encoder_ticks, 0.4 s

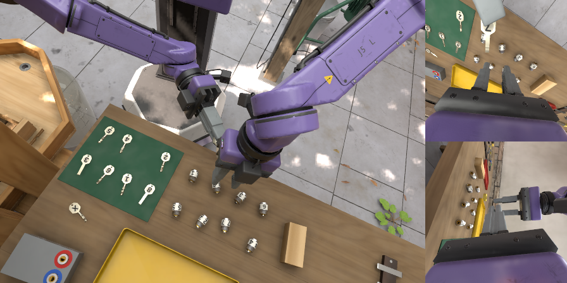R joints 90 -3 63 101 -37 79 -10, 466 223 110, 76 64 -5, -14 24 96, 2. L joints 133 49 40 100 -47 -68 61, 555 259 115, 19 -14 -97, -11 98 -16, 30. Torso joints 592. Camera 714 196 589, -43 3 -90, -24 96 15
3071,2015,2762,3199,1624,2945,1933,2,3559,2602,2501,3188,1519,1273,2747,30,592

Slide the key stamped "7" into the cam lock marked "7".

3023,1912,2833,3216,1645,3148,1897,0,3470,2533,2464,3118,1242,1461,2762,30,593
